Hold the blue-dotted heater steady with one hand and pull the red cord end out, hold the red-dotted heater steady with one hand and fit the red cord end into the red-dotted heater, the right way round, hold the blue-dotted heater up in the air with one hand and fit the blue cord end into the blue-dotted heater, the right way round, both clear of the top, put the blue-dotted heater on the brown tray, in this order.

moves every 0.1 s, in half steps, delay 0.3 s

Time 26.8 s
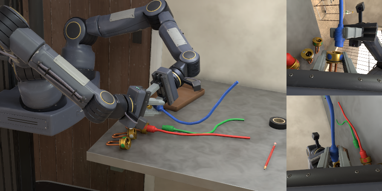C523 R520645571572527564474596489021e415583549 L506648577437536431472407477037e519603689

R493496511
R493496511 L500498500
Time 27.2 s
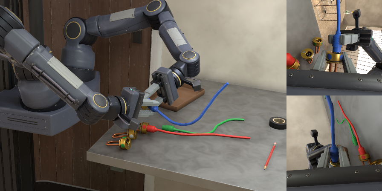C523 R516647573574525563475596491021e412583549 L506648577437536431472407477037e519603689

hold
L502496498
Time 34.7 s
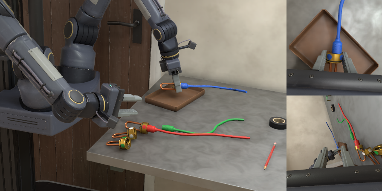C523 R502639560573525563475596491032e406577554 L541670667527596501508499400037e481557699

hold
hold
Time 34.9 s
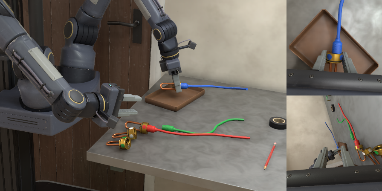C523 R502639560573525563475596491032e406577554 L541669667527596501508499400037e481557699

hold
hold
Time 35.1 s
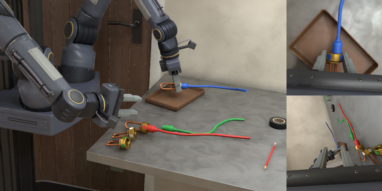C523 R502639560573525563475596491032e406577554 L541669667527596501507499400037e481557699

L498512502
L498528502
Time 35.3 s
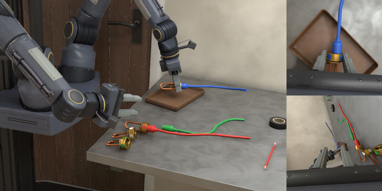C523 R502639560573525563475596491032e406577554 L541669667527596501507499400037e481557699

L498530502
L498520502
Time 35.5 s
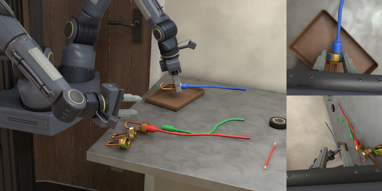C523 R502639560573525563475596491032e406577554 L541669667527596501507499400037e481557699

L498510502
hold
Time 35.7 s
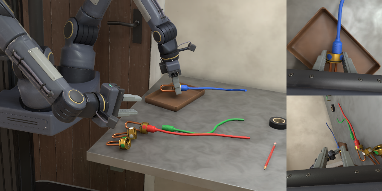C523 R502639560573525563475596491032e406577554 L541673667527596501507499400037e483558698

hold
hold
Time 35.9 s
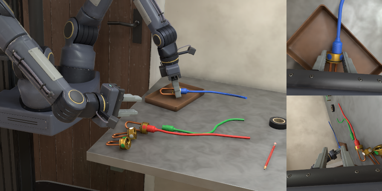C523 R502639559573525563475596491032e406577554 L541675667527596501507499400037e484559696

hold
hold
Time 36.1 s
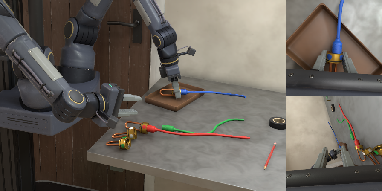C523 R502639560573525563475596491032e406577554 L541676667527596501507499400037e484559696

L498498502500500500517
L498500502
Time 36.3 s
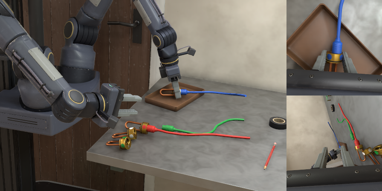C523 R502639560573525563475596491032e406577554 L541676667527596501507499400037e484559696

hold
hold
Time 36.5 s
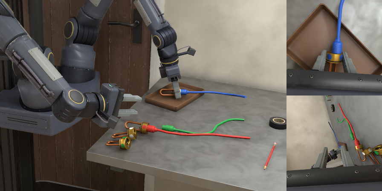C523 R502639560573525563475596491032e406577554 L541676667527596501507499400037e484559696

hold
hold
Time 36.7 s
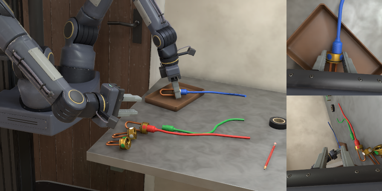C523 R502639560573525563475596491032e406577554 L541676667527596501507499400037e484559696

hold
L498486502
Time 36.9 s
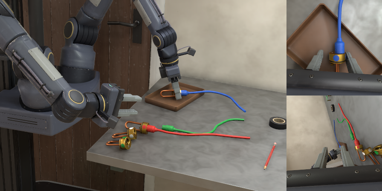C523 R502639560573525563475596491032e406577554 L541676667527596501507499400054e484559696

L496468502
L492446501
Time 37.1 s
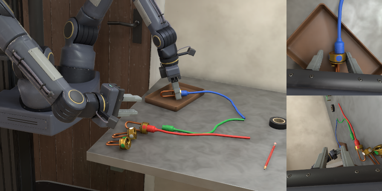C523 R502639560573525563475596491032e406577554 L540676667527596501507499400054e484559696

L488432501
L488426501
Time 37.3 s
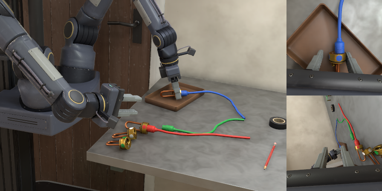C523 R502639560573525563475596491032e406577554 L540675667527596501508499400054e484559696

L486428502
L488438501
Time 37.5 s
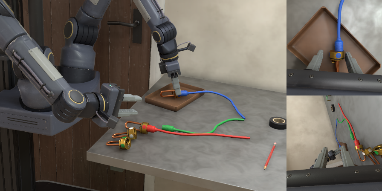C523 R502639560573525563475596491032e406577554 L540670667527596501507499400054e481557699

L490450501
L492468501
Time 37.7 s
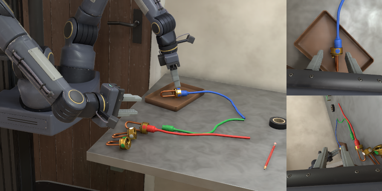C523 R502639560573525563475596491032e406577554 L539664667527596501507499400054e477554704

hold
hold
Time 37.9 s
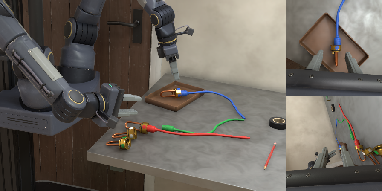C523 R502639560573525563475596491032e406577554 L537655667527596501507499400054e473552707

hold
hold
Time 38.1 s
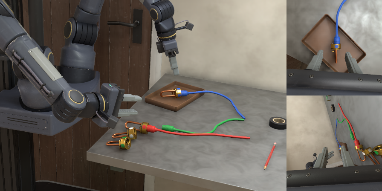C523 R502639560573525563475596491032e406577554 L536651666527596501507499400054e472551709

L498498502
hold
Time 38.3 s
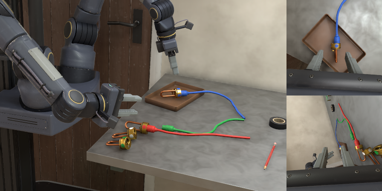C523 R502639560573525563475596491032e406577554 L536651666527596501507499400054e472551709

hold
hold
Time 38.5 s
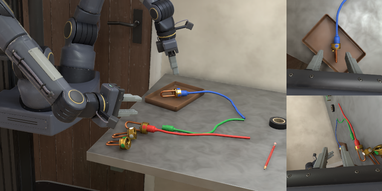C523 R502639560573525563475596491032e406577554 L536651666527596501507499400054e472551709

hold
hold
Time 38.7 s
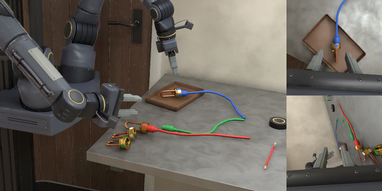C523 R502639560573525563475596491032e406577554 L536651666527596501507499400054e472551709

hold
hold
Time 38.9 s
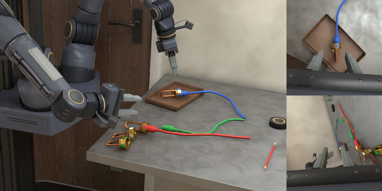C523 R502639560573525563475596491032e406577554 L536651666527596501507499400054e472551709

done
